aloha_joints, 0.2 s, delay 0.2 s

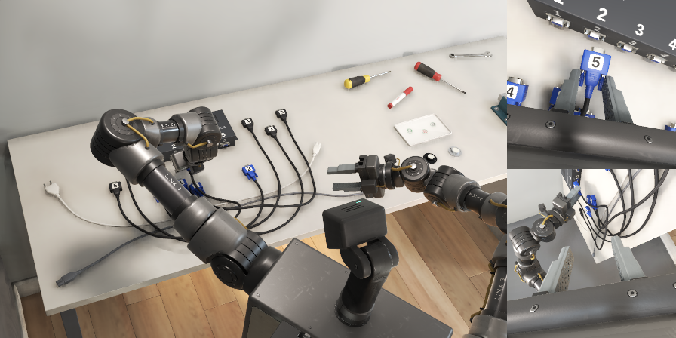R joints 112 -4 -127 82 21 29 -161, 473 226 187, -30 86 -42, 12 -40 -91, 50. L joints -3 108 -10 124 -69 -22 6, 375 631 51, 28 41 -87, 88 -48 6, 29. Torso joints 642. Camera -589 -78 1404, 59 30 -75, 54 -83 9
[-0.049, 1.882, -0.178, 2.156, -1.203, -0.387, 0.104, 0.27, 1.953, -0.065, -2.221, 1.439, 0.372, 0.508, -2.811, 0.45, 0.642]

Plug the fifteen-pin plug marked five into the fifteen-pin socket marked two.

[0.013, 1.838, -0.300, 2.134, -1.154, -0.443, -0.066, 0.18, 1.952, -0.066, -2.221, 1.438, 0.372, 0.507, -2.811, 0.45, 0.642]
